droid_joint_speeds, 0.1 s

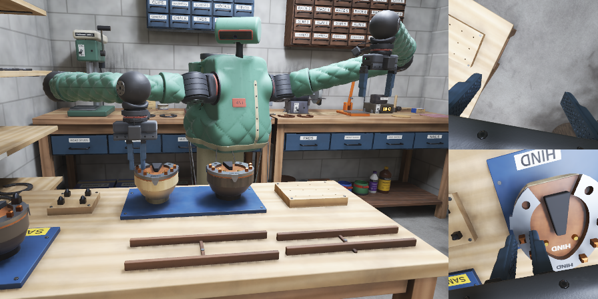R joints 113 87 -110 113 -90 90 -139, 615 -604 942, 5 -1 -100, 28 96 1, 18. L joints 111 42 -92 104 -72 98 -117, 735 147 1141, 0 0 -100, 0 100 0, 110. Torso joints 570. Base. Camera 1479 -758 1198, -87 42 -24, 43 90 2

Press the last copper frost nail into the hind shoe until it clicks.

[0.04, 0.00, 0.08, -0.02, 0.05, 0.12, 0.07, 0.83, 0.00, 0.00, 0.00, 0.01, 0.00, 0.00, 0.00, 0.00, 0.001, 0.000, 0.000, 0.00]
